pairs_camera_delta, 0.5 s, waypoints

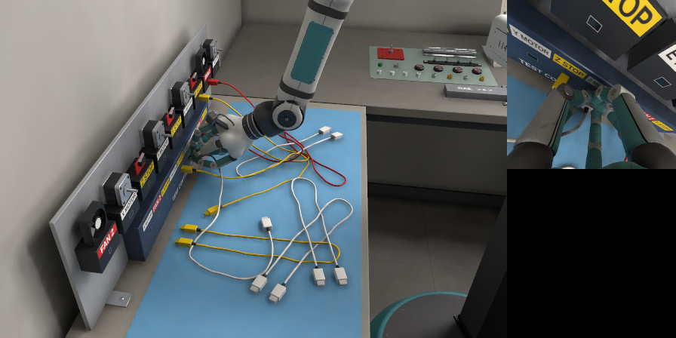R -134 -39 1124, -83 34 43, 33 -31 89, 5, tips 0 -8 142, 7 -2 141, 4 7 142, -1 15 144, -9 -12 143. Camera 688, -1 -81 -59

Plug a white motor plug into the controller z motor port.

position x=-5 y=+0 z=+1 rotation rx=+0.1 ry=-0.2 rz=+0.2 grip=+8 thumb thumb_x=+0 thumb_y=+16 thumb_z=-12 index index_x=-23 index_y=+7 index_z=-19 middle middle_x=-15 middle_y=-21 middle_z=-21 ring ring_x=+11 ring_y=-30 ring_z=-24 little little_x=+24 little_y=+19 little_z=-23
